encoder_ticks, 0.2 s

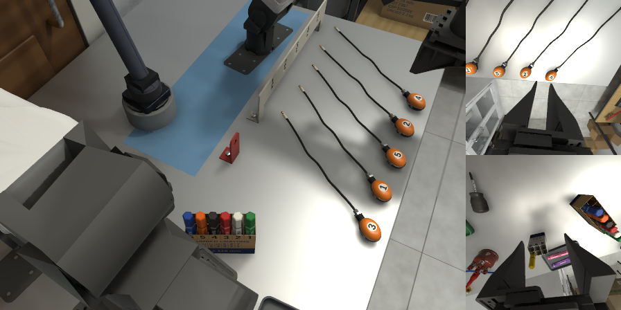R joints 5 0 102 79 88 7, 282 -269 135, -2 4 -100, 4 100 4, 75. L joints 1 25 74 82 91 4, 396 292 123, -1 2 -100, -4 100 2, 24. Camera 451 -304 571, -36 45 -82, 80 60 -2
2103,2045,3208,2947,3048,2131,75,2064,2329,2891,2976,3086,2089,24

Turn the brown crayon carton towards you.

2138,1972,3257,2901,3035,2115,75,2092,2296,2929,2951,3061,2044,24
